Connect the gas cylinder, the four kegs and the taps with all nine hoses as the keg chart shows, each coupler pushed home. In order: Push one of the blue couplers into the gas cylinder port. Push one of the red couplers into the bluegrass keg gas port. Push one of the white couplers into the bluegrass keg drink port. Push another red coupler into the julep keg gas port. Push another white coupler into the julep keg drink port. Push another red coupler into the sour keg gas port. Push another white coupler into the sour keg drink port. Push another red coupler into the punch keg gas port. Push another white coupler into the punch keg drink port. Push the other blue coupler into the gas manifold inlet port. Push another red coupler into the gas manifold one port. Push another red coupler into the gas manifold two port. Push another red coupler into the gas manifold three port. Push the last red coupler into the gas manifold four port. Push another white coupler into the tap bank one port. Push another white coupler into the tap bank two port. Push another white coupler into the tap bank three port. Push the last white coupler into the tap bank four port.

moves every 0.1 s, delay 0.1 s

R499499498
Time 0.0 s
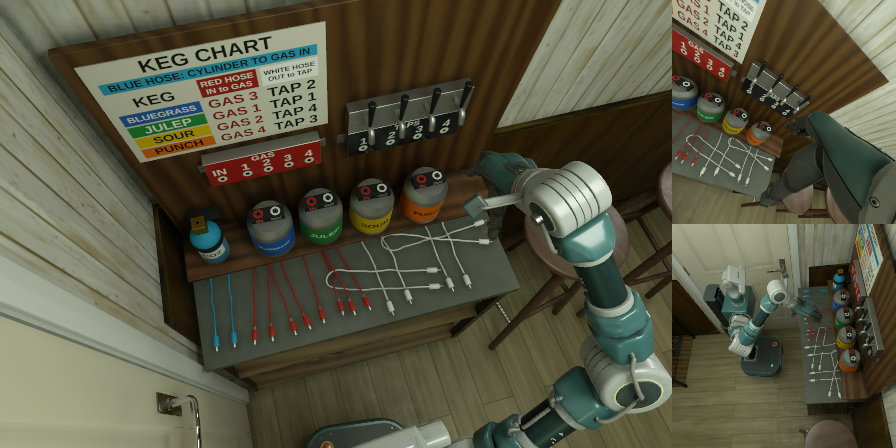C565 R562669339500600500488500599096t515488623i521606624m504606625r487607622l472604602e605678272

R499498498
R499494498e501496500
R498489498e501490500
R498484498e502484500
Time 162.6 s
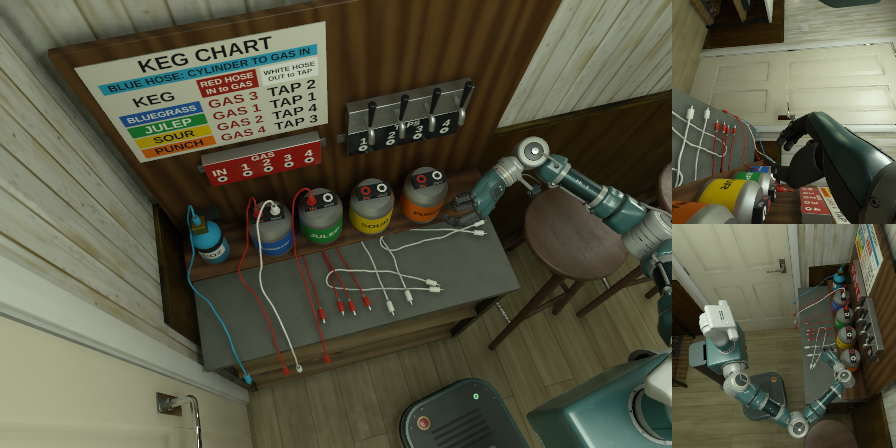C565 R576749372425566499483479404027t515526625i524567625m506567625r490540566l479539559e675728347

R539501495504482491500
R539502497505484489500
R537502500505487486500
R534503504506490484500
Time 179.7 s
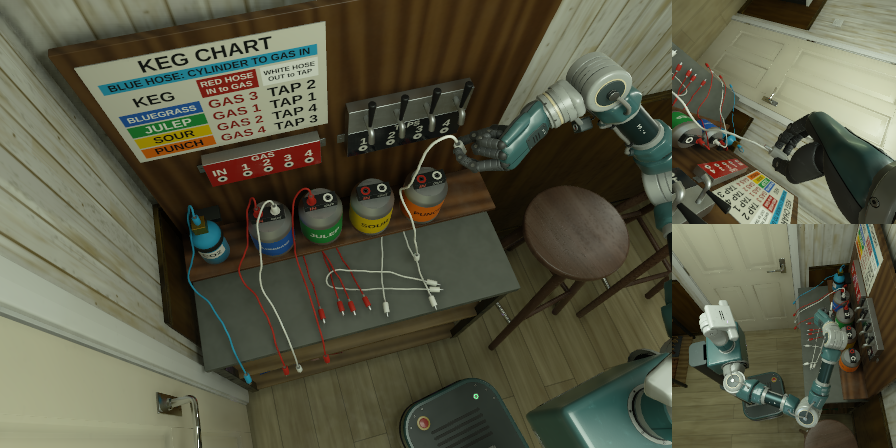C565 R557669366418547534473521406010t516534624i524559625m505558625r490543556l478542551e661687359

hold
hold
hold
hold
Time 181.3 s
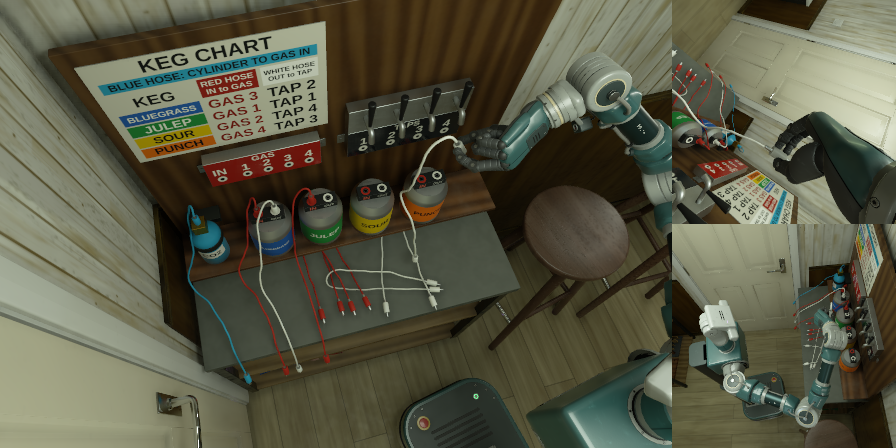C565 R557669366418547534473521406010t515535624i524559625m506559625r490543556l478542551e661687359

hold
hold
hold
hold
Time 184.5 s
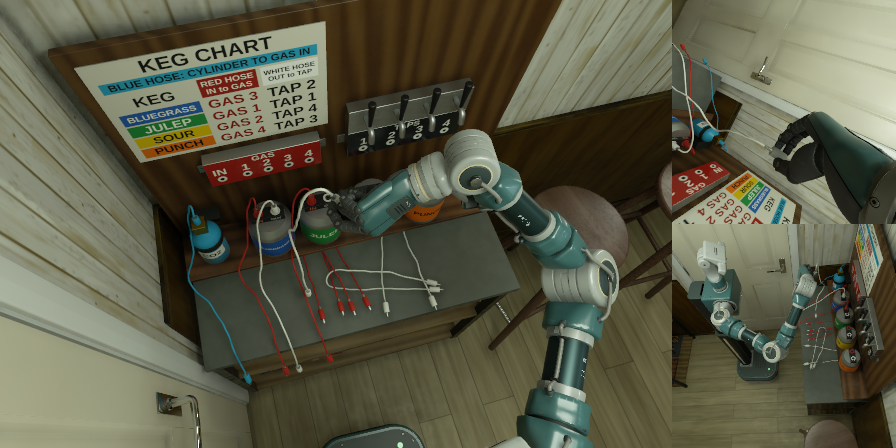C565 R504668337426546549456522413010t515534624i524559625m506559625r490543556l478542551e605688309

R525499465506490505500m500490495
R528500459508488506500t503523491
R530504457508487506500t503523491i497489496
R530507458508486506500
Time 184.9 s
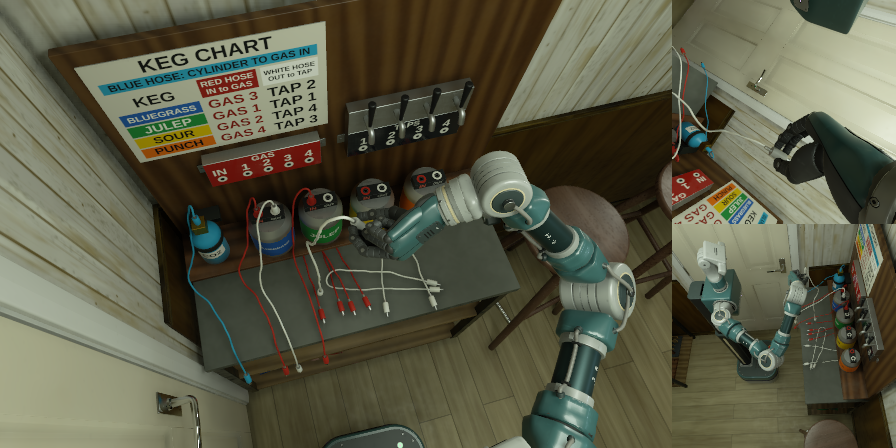C565 R513668324417537543466527410010t515534624i524559625m506559625r490543556l478542551e617694303

R529512459507486506500
R528517460507487506500
R527524463507487506500
R525530466506488506500
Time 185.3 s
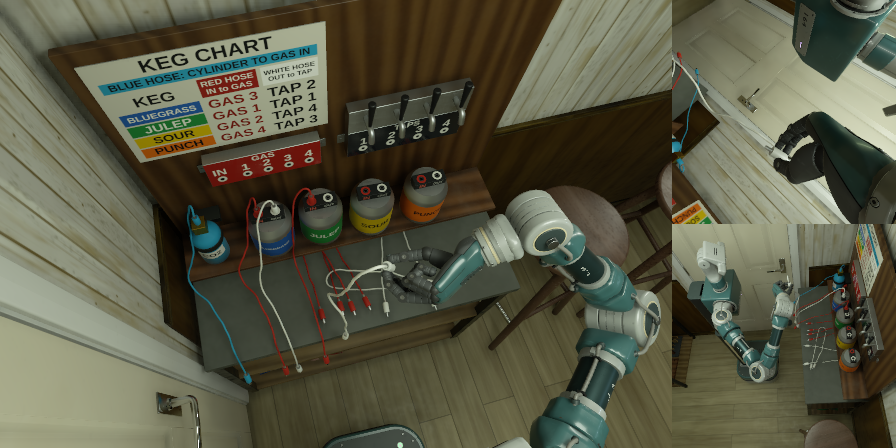C565 R526675305407524529481536409010t514535624i523559625m506559625r490543556l478542551e630704292

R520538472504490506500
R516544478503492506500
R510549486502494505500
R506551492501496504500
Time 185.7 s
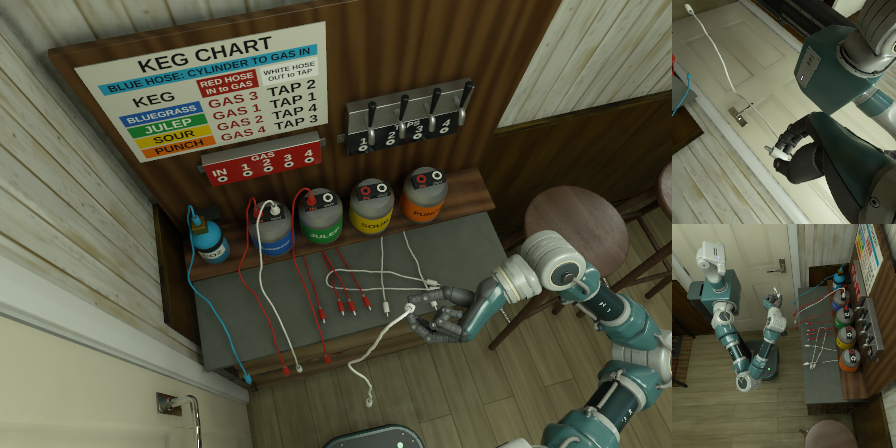C565 R534692296403515519489540409010t514535624i523559625m506559625r490543556l478542551e642712275

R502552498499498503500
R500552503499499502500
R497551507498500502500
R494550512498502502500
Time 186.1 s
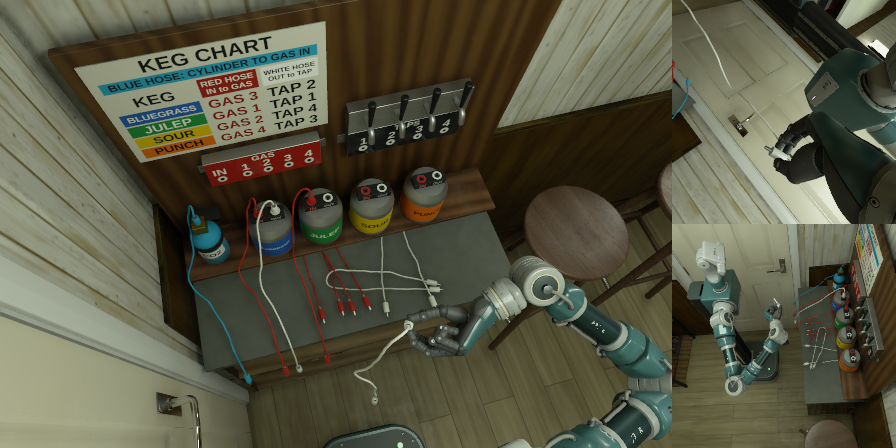C565 R534713296402511516489538408000t516546620i522554624m506553622r490543556l478542551e645717266

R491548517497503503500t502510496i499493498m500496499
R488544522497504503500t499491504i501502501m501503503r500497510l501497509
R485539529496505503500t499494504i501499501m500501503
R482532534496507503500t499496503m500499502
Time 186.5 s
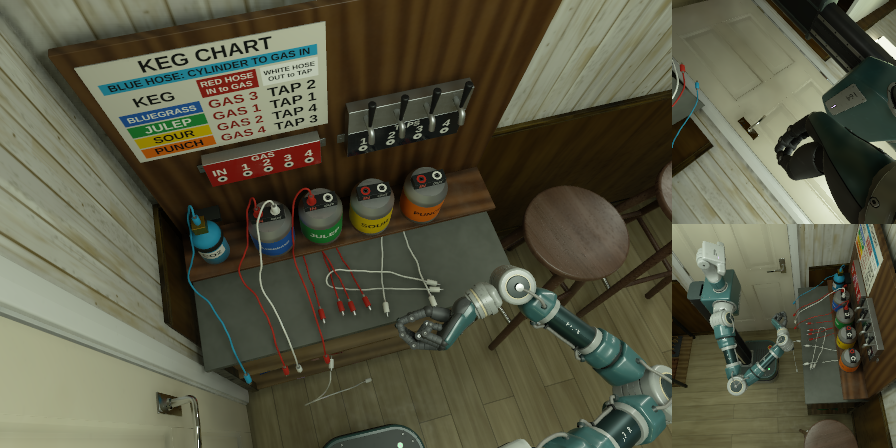C565 R531730304402507520484534407000t515543622i523555624m506554624r490541560l478540555e640729267

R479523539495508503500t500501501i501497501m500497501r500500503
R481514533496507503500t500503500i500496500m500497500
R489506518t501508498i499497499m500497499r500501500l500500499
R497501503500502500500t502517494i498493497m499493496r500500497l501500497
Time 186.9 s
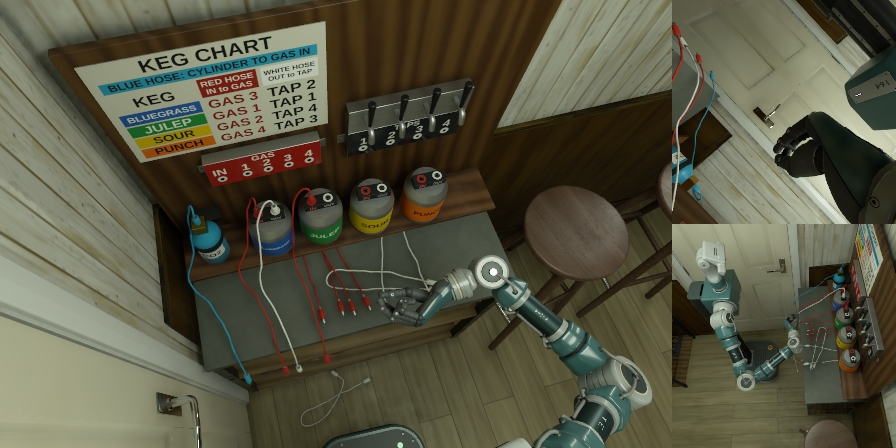C565 R524738319404503528474527407000t515542624i524552625m506552625r490540566l478539560e631737272

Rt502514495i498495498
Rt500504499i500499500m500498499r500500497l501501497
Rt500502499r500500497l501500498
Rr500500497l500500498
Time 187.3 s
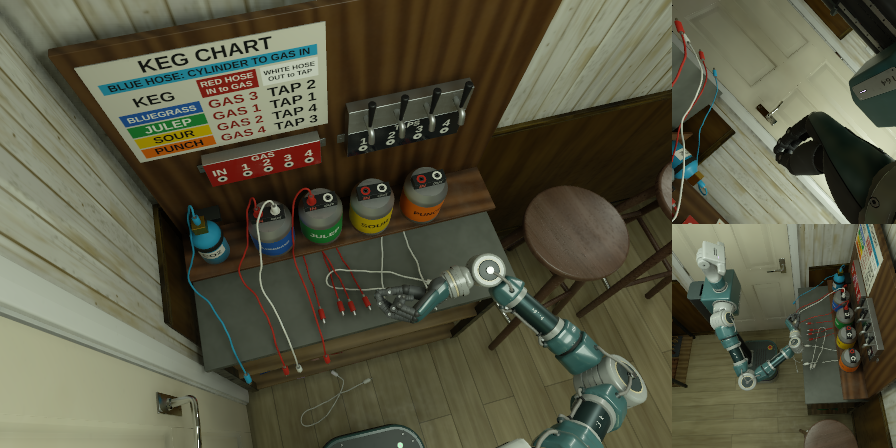C565 R524738319404504529473527408000t515544624i524553626m506552625r490540562l479540556e632737271

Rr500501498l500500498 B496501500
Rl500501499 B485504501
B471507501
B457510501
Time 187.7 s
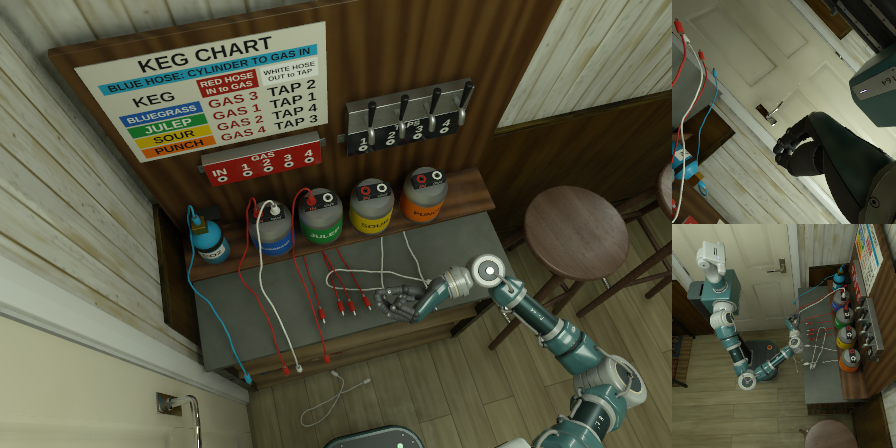C565 R523739315404504529473527407000t515543624i524552626m506552625r490541560l479540554e632737266

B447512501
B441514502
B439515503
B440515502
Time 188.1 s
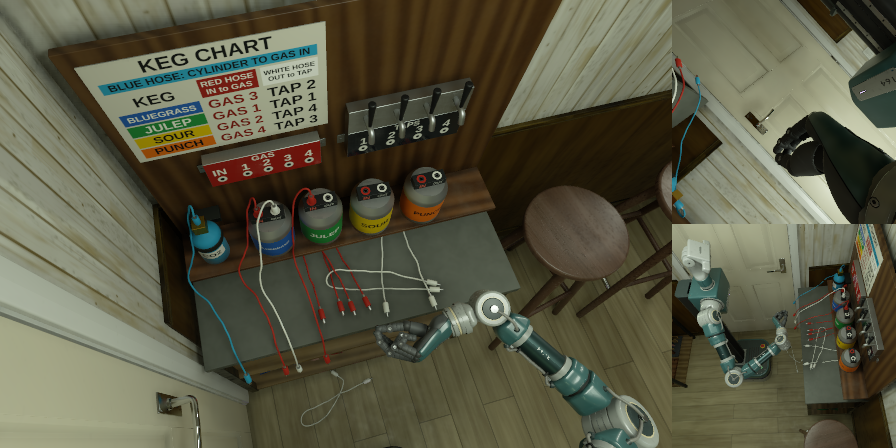C565 R522738290404504528474527408000t515543624i524552626m506552625r490541560l479541554e631737243

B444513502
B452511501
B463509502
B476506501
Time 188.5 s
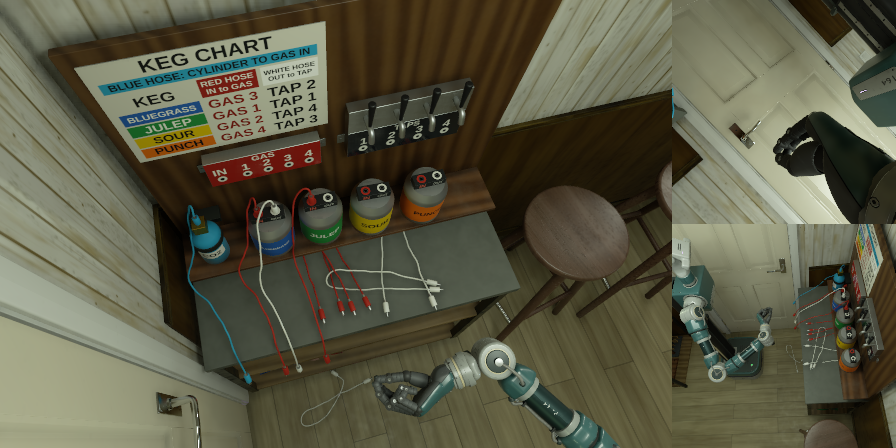C565 R521738270404504528474527407000t515543624i524552626m506552625r490541560l479541554e630737222

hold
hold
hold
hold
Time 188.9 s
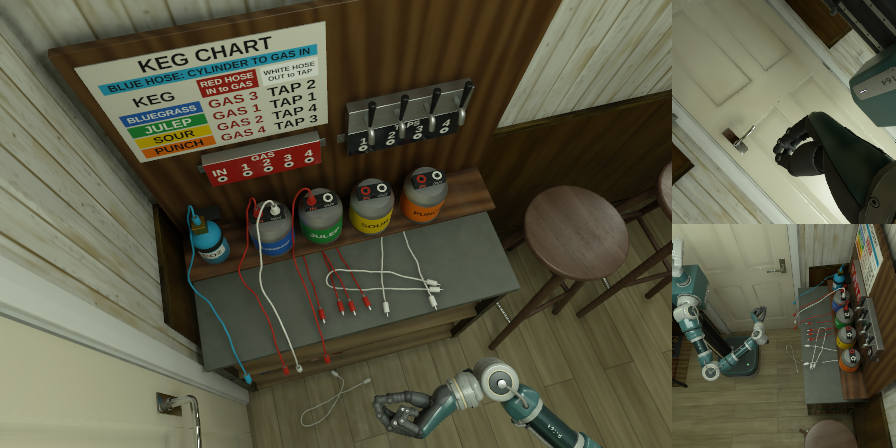C565 R521738267404504528474527407000t515543624i524552626m506552625r490541560l479541554e630737220

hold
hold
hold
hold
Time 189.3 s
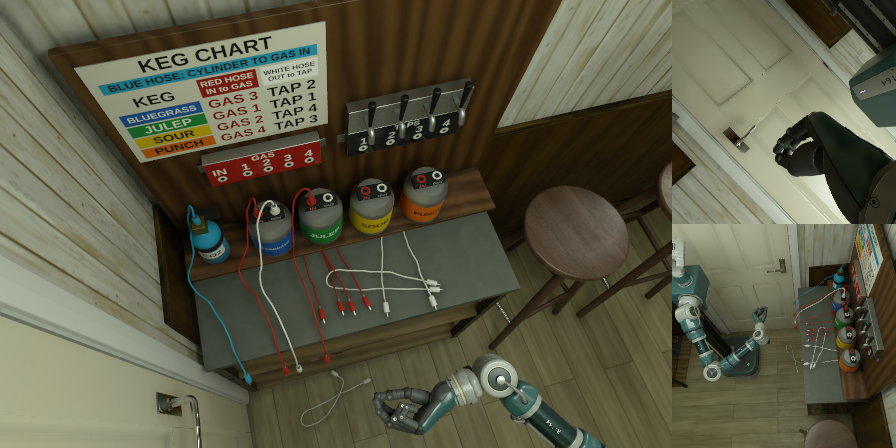C565 R521738266404504528474527407000t515543624i524552626m506552625r490541560l479541554e630737220

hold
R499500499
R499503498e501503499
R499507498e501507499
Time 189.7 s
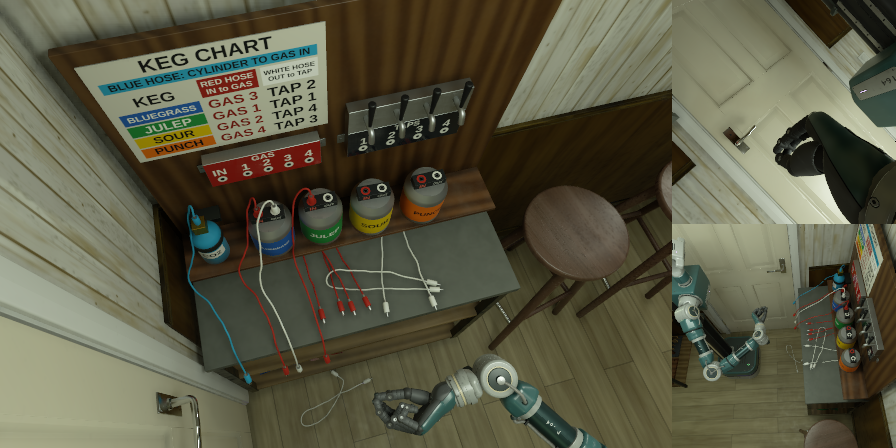C565 R521739267404504528474527407000t515543624i524552626m506552625r490541560l479541554e630737220

R499511498e501512500
R499514499e500515500
R499518499e500519500
R499521499e500521499
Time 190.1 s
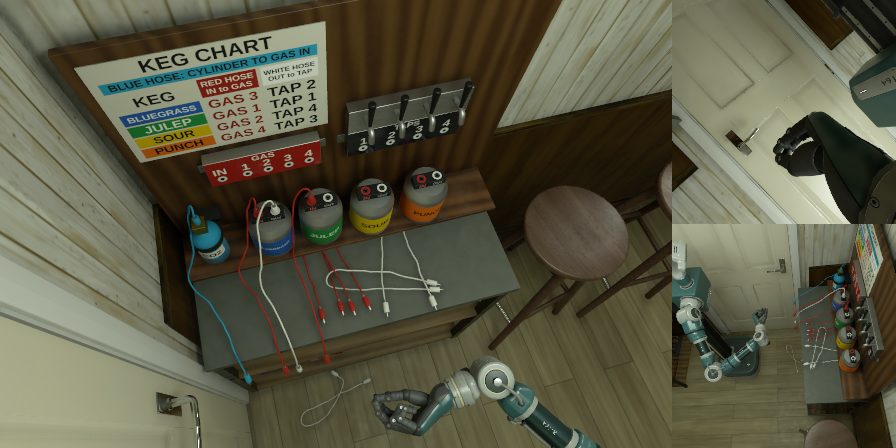C565 R521746266404504528474527407000t515543624i524552626m506552625r490541560l479541554e630743220

R499525498e500523499
R499526499e500523498
R499524499e500522499
R500521499e501521499
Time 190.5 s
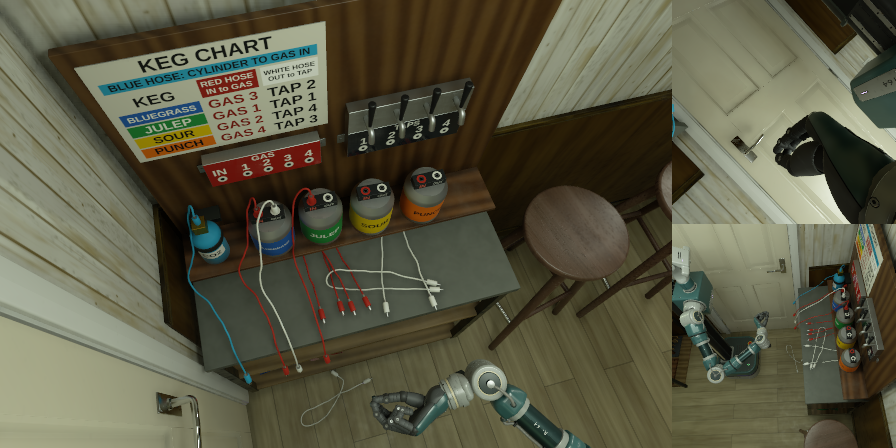C565 R521755266404504528474527407000t515543624i524552626m506552625r490541560l479541554e630752220

R500521499e501521499
R499520499e501521500
R499520499e500522500
R499521498e500522500
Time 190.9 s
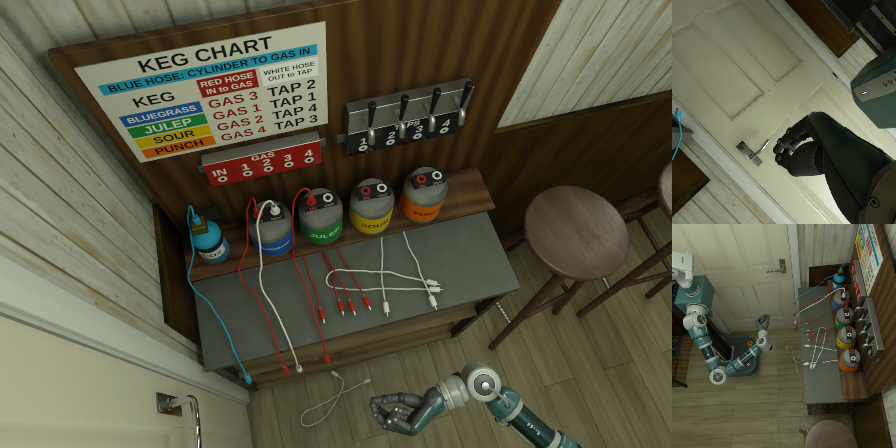C565 R521764267404504528474527407000t515543624i524552626m506552625r490541560l479541554e630761220

R499523498e500522499
R499522499e500521500
R499521499e500521500
R499519499e501521500
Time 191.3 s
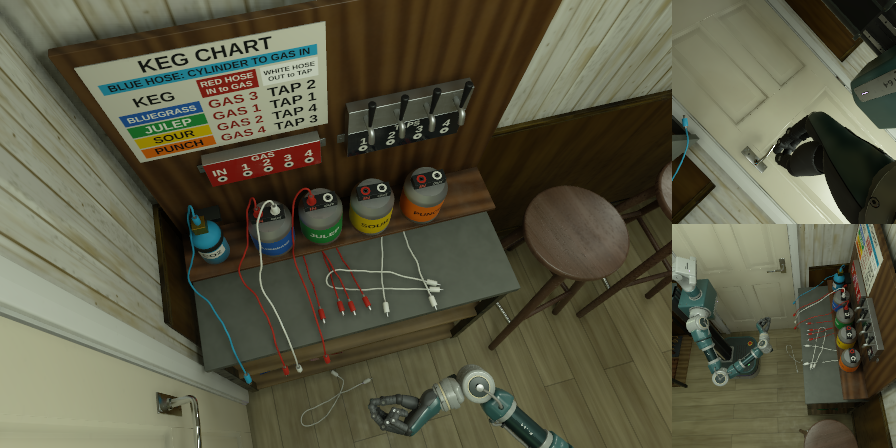C565 R521774266404504528474527407000t515543624i524552626m506552625r490541560l479541554e630770220

R499521499e501522500
R500521499e501522500
R500523499e500523499
R499522498e500522499
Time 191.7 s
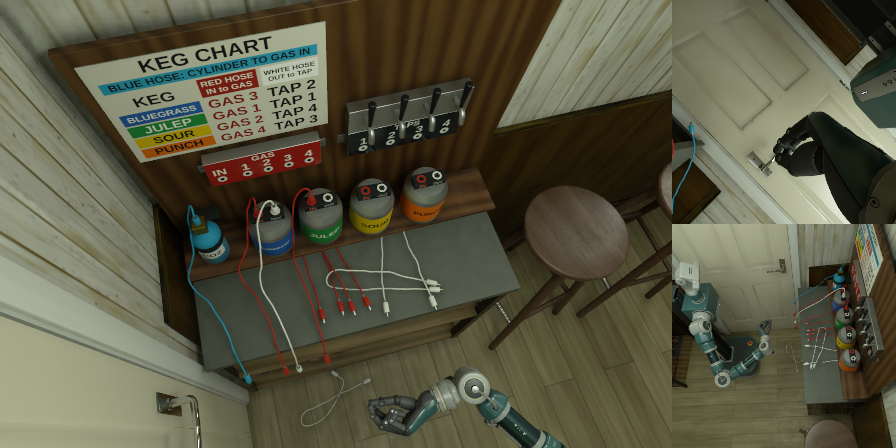C565 R521782266404504528474527407000t515543624i524552626m506552625r490541560l479541554e630779220

R499521499e500522500
R499522499e500522500
R500521499e500522500
R499522498e500522499
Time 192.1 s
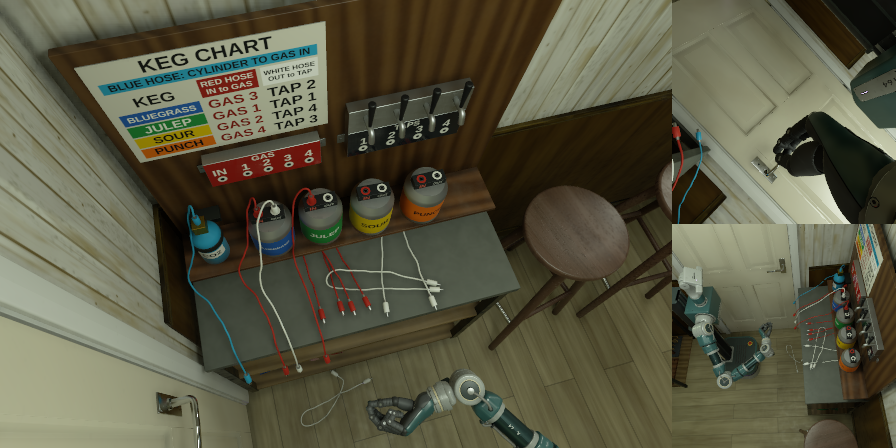C565 R521791266404504528474527407000t515543624i524552626m506552625r490541560l479541554e630788220

R499521499e500521500
R499520499e500521500
R499520499e501521500
R499521499e501522500
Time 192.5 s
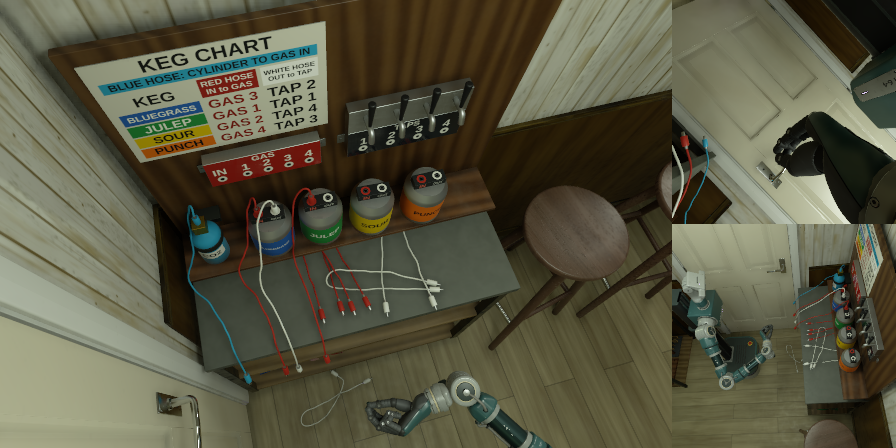C565 R521801266404504528474527407000t515543624i524552626m506552625r490541560l479541554e630797220

R500522499e500523500
R500523499e500523499
R499523499e500522499
R499520499e500521500
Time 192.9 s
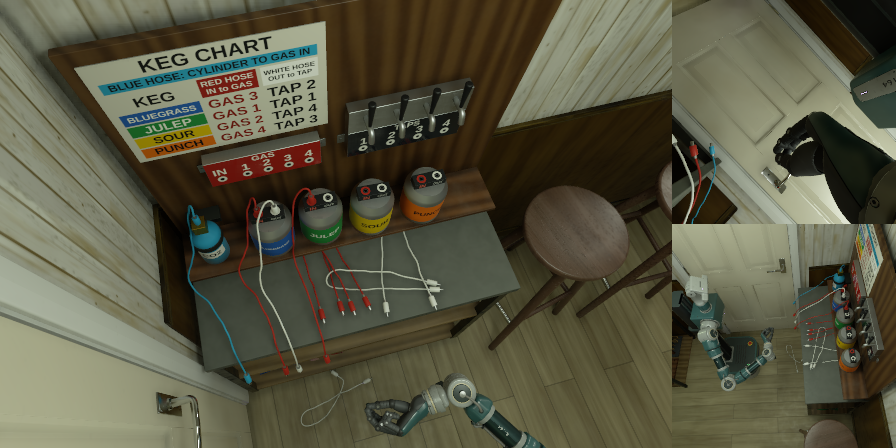C565 R521809266404504528474527407000t515543624i524552626m506552625r490541560l479541554e630806219

R499520499e500521500
R500520499e501521500
R499521499e501522500
R499519499e501522500
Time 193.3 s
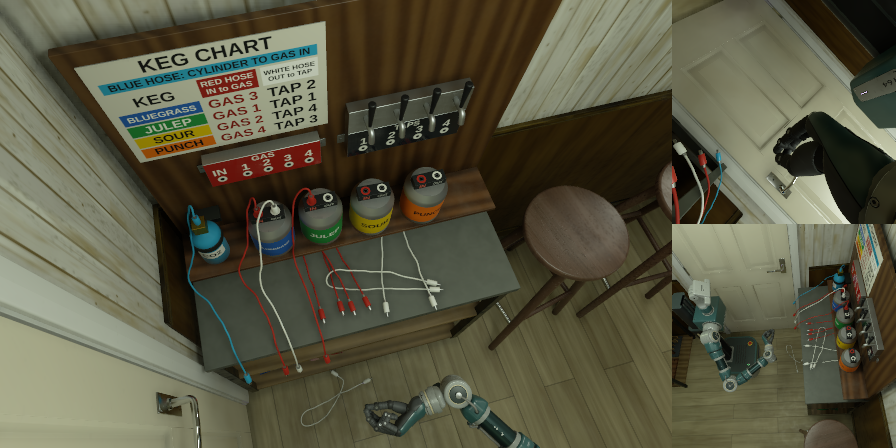C565 R521818266404504528474527407000t515543624i524552626m506552625r490541560l479541554e630815220

R499517499e500521501
R500513499e501517500
R500509499e501511500
R499505499
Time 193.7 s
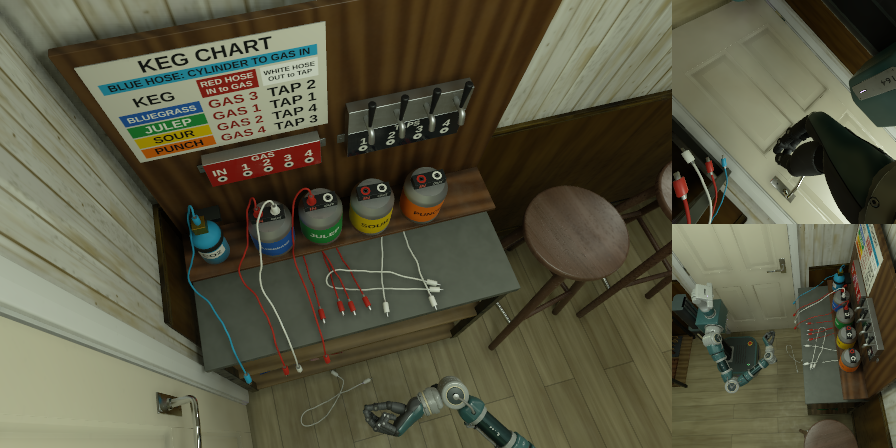C565 R521824266404504528474527407000t515543624i524552626m506552625r490541560l479541554e630822220

hold
R499501499
hold
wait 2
R499502499
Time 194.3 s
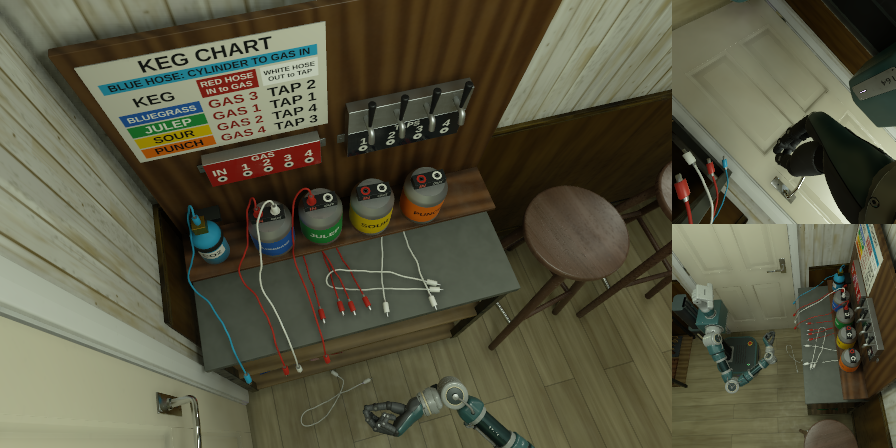C565 R521824266404504528474527407000t515543624i524552626m506552625r490541560l479541554e630822220

R499505499e500505500
R500508499e500510500
R500512499e501514500
R500515499e500516500
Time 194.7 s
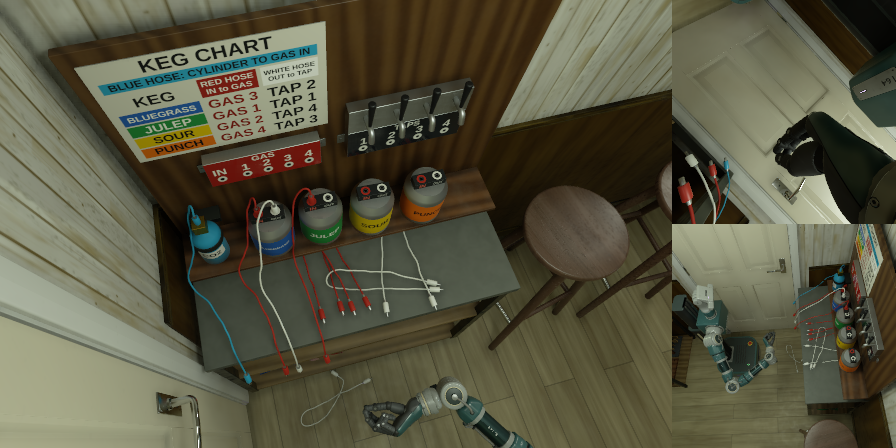C565 R521827266404504528474527407000t515543624i524552626m506552625r490541560l479541554e630826220

R499519499e500519500
R499523499e500522499
R499526499e500524499
R499528499e500525498
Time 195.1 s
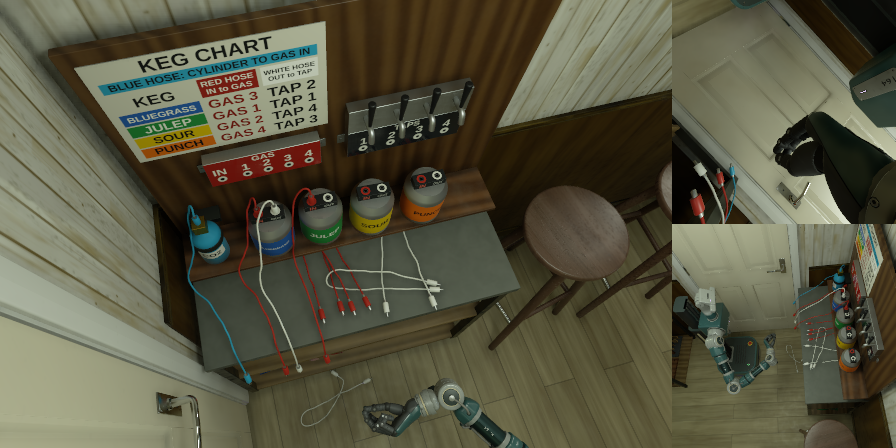C565 R521837266404504528474527407000t515543624i524552626m506552625r490541560l479541554e630834220

R499526499e500524499
R500523499e500523499
R500521500e500522500
R500521499e500522500
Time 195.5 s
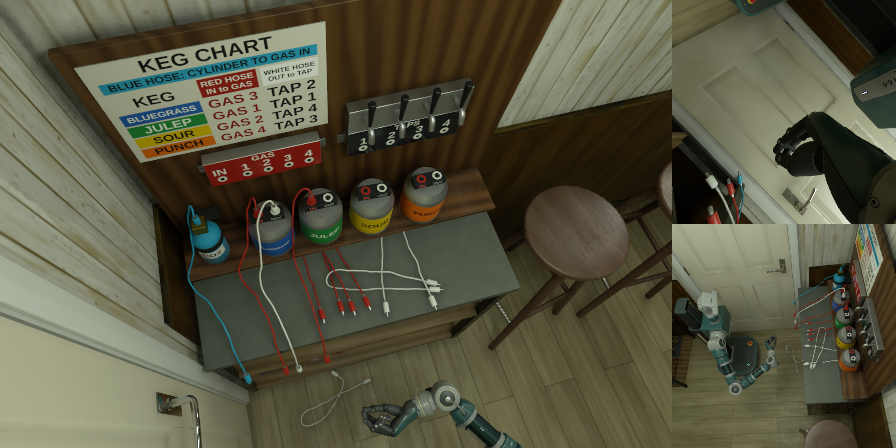C565 R521848266404504528474527407000t515543624i524552626m506552625r490541560l479541554e630844219

R499522499e500522500
R499521499e500522500
R499521500e500522500
R500520499e500522500
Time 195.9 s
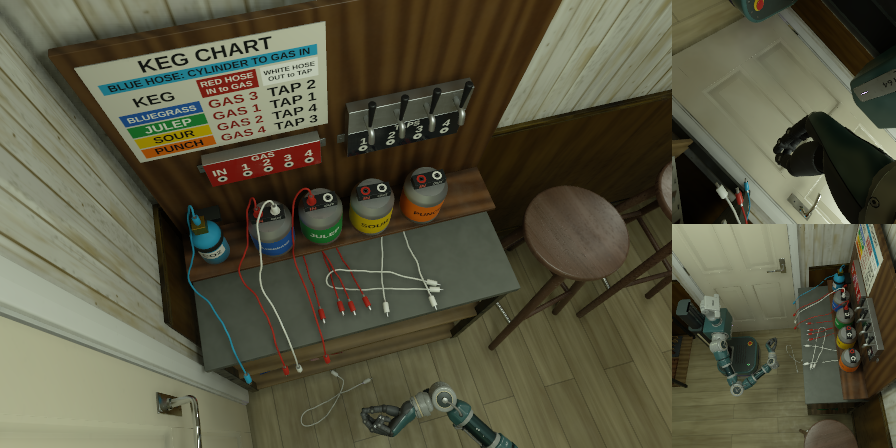C565 R521857266404504528474527407000t515543624i524552626m506552625r490541560l479541554e630853220

R500522499e500522499
R500522499e500521499
R499520499e500520500
R499520499e500521500
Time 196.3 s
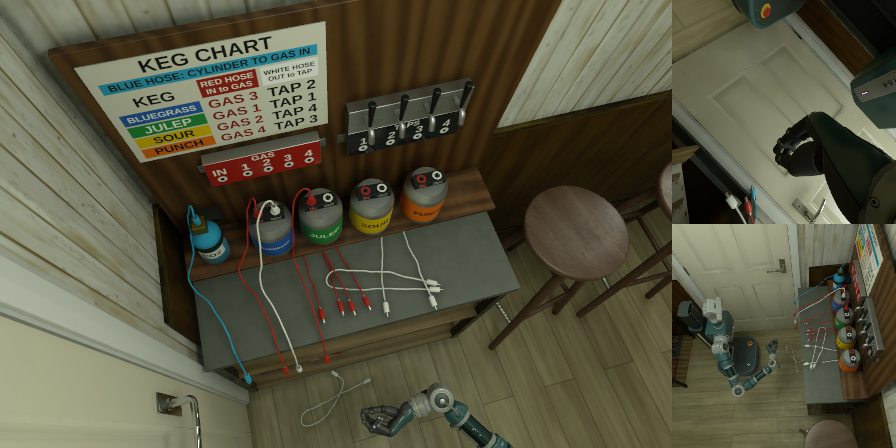C565 R521866266404504528474527407000t515543624i524552626m506552625r490541560l479541554e630862219

R500521500e500521500
R500521500e500521500
R500520499e500521500
R499520499e500521500
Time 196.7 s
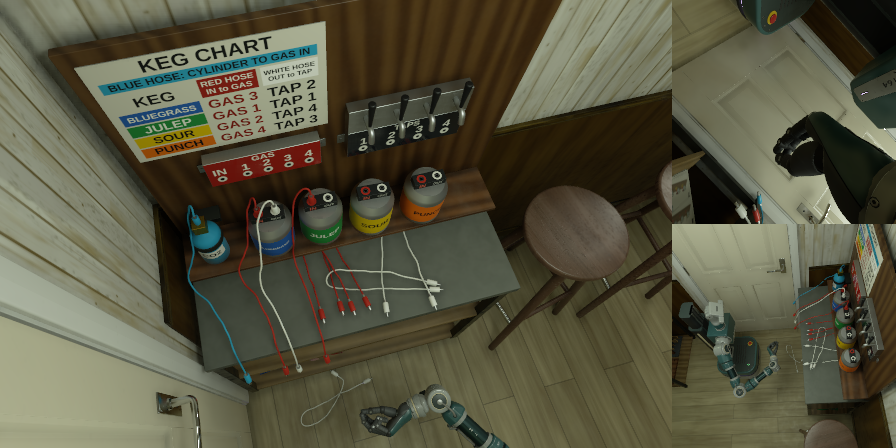C565 R521873266404504528474527407000t515543624i524552626m506552625r490541560l479541554e630871219

R499520499e500521500
R499521499e500521500
R500521499e500521500
R500521500e500521500
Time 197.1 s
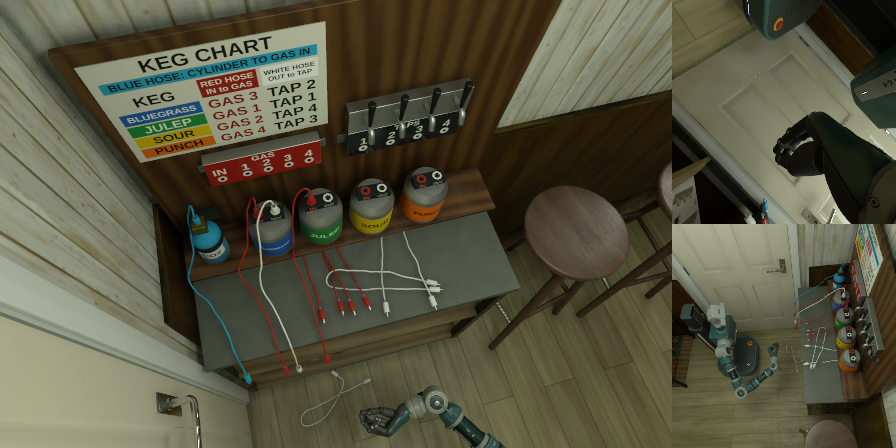C565 R521883266404504528474527407000t515543624i524552626m506552625r490541560l479541554e630879219

R500520500e500521500
R499520499e500521500
R499520499e500521500
R500520499e500521500
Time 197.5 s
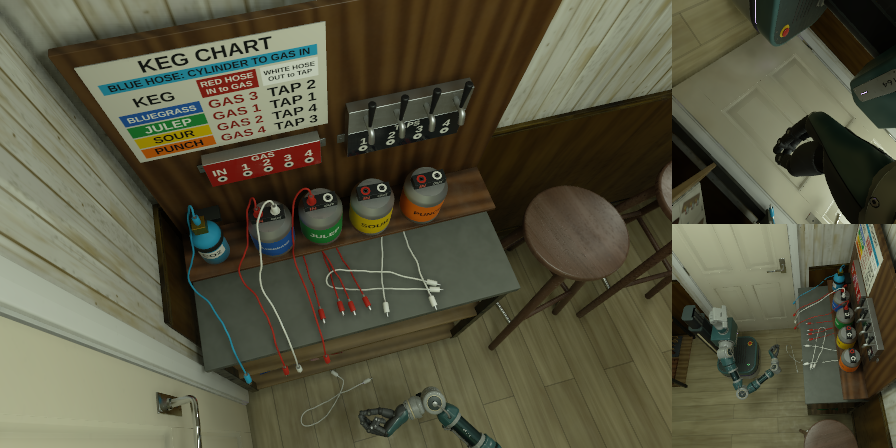C565 R521891266404504528474527407000t515543624i524552626m506552625r490541560l479541554e630888220

R500521500e500522500
R500522499e500523499
R499521499e500522500
R499521499e500522500
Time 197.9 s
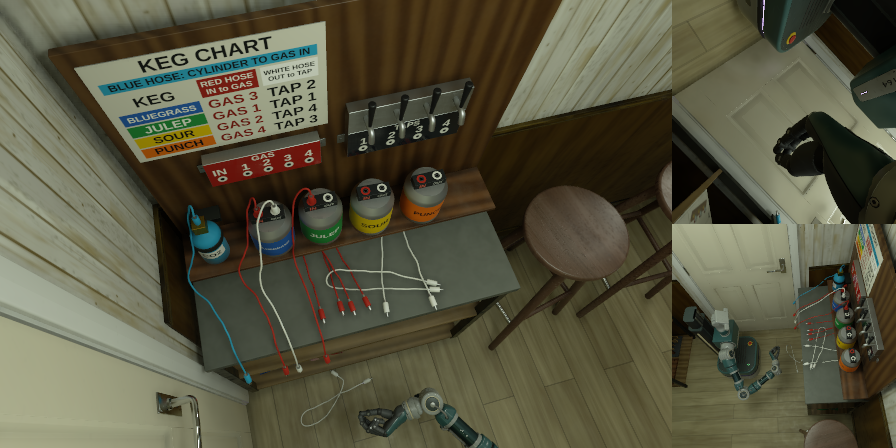C565 R521899266404504528474527407000t515543624i524552626m506552625r490541560l479541554e630897219

R500521500e500522500
R500520500e500522500
R500517500e501520501
R499513499e501517501
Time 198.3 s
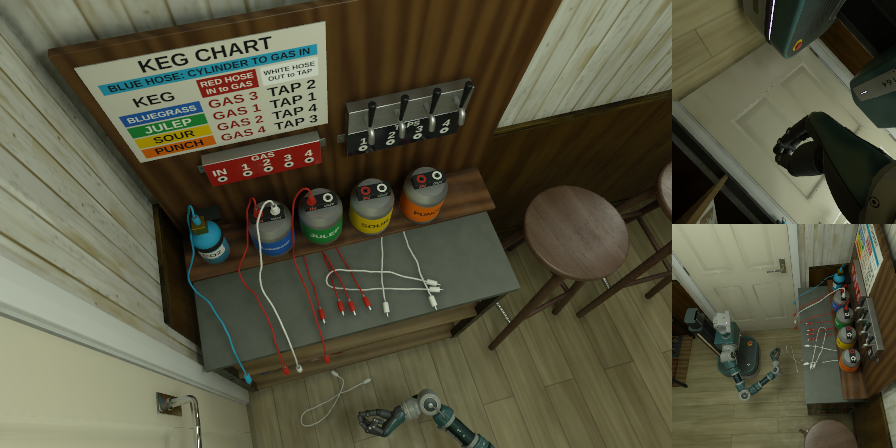C565 R521908266404504528474527407000t515543624i524552626m506552625r490541560l479541554e630906220

R500509499e501511500
R500505499e500506500
hold
hold
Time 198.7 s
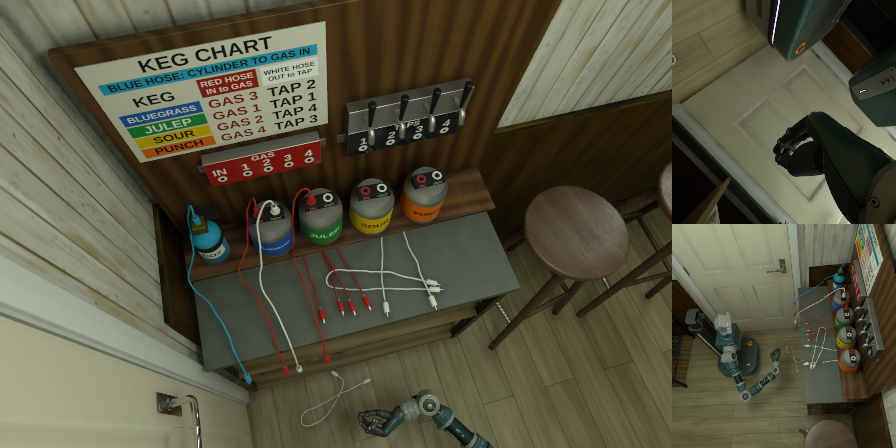C565 R521910266404504528474527407000t515543624i524552626m506552625r490541560l479541554e630909220

hold
R501508502503504497500t500503499i500499499m500499499r500500501l500500501
R502518505505507494500t500497500i500503500m500503500r500500502l500500502
R503526507507511492500t500491500i501508500m500508500r500501503
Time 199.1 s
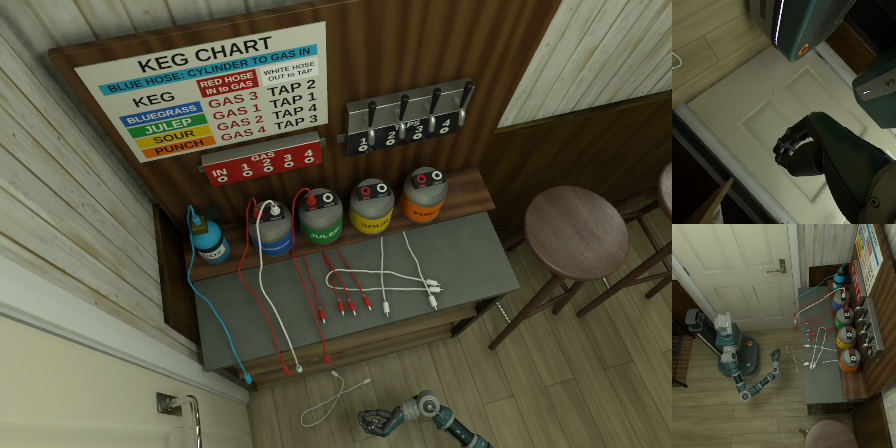C565 R521914267406506533471531410000t515543624i524553625m506553625r490541561l478541555e631908219

R504531509507513491500t500489500i500509500m500509500r500501503l500500502
R505534510507515489500r500500502
R505536511507516489500r500500502l500500502
R504537511506516489500r500499501
